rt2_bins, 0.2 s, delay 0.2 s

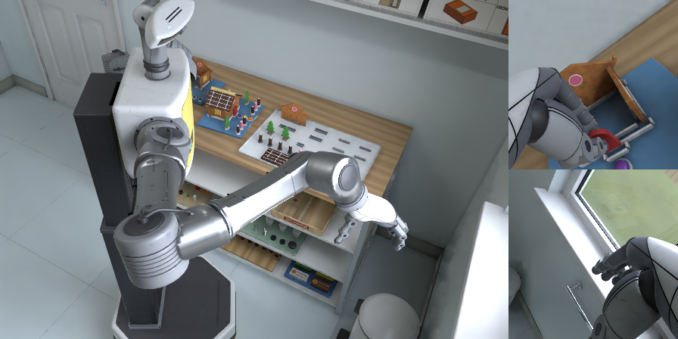R 543 -443 496, 0 0 -100, 100 0 0, 104, tips 9 -10 133, 25 112 135, 7 113 135, -11 113 131. L 30 867 71, 3 5 -100, -48 -88 -6, 0, tips 17 -40 134, 18 -58 136, 7 -49 67, -11 -46 60. Base. Camera 251 -1039 1265, 5 72 -69, 100 -3 4

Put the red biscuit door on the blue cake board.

0 128 128 128 128 128 128 0 128 128 128 128 128 128 128 128 128 128 128 128 128 128 126 128 128 128 255 128 128 128 128 128 128 128 128 128 128 128 128 128 128 128
